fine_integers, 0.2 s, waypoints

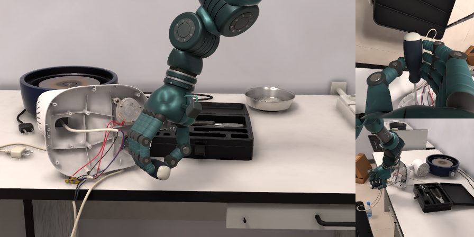R 385 437 90, -28 29 -92, -31 87 37, 24, tips 0 -24 145, 35 18 146, 12 19 146, -12 18 146, -35 16 146. Camera -571 403 510, 94 -1 -33, 0 -100 2
38475,43731,9002,5377,-28195,-5022,2392,0,-2359,14464,3455,1830,14602,1152,1935,14563,-1151,1771,14621,-3454,1584,14620

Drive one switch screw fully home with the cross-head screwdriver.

38275,43932,9002,5974,-29162,-897,921,0,399,13328,3455,621,14181,1152,511,14030,-1152,679,14229,-3454,558,14220
